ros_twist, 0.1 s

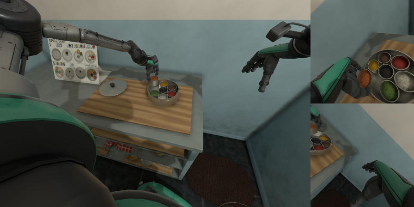R 581 -80 255, 0 0 -100, 91 42 0, 96, tips 15 -12 123, 21 106 124, 4 106 125, -13 107 122, -28 104 102. L 591 357 121, -1 0 -100, -99 10 1, 35, tips 14 -12 125, 14 -79 126, 6 -44 63, -10 -42 56, -22 -42 51. Base. Camera 114 42 505, 57 37 -73, 50 -86 -5

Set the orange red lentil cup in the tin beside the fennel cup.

right_twist: {linear: {x: 0.000, y: 0.000, z: 0.000}, angular: {x: 0.00, y: 0.00, z: 0.00}}
right_gripper: {position: 0.096}
right_thumb: {thumb_x: 0.000, thumb_y: 0.000, thumb_z: 0.000}
right_index: {index_x: 0.000, index_y: 0.000, index_z: 0.000}
right_middle: {middle_x: 0.000, middle_y: 0.000, middle_z: 0.000}
right_ring: {ring_x: 0.000, ring_y: 0.000, ring_z: 0.000}
right_little: {little_x: 0.000, little_y: 0.000, little_z: 0.000}
left_twist: {linear: {x: 0.010, y: -0.035, z: -0.018}, angular: {x: 0.00, y: 0.00, z: 0.00}}
left_gripper: {position: 0.020}
left_thumb: {thumb_x: 0.000, thumb_y: 0.000, thumb_z: 0.000}
left_index: {index_x: 0.000, index_y: 0.000, index_z: 0.000}
left_middle: {middle_x: 0.000, middle_y: 0.000, middle_z: 0.000}
left_ring: {ring_x: 0.000, ring_y: 0.000, ring_z: 0.000}
left_little: {little_x: 0.000, little_y: 0.000, little_z: 0.000}
cmd_vel: {linear: {x: 0.000, y: 0.000}, angular: {z: 0.00}}
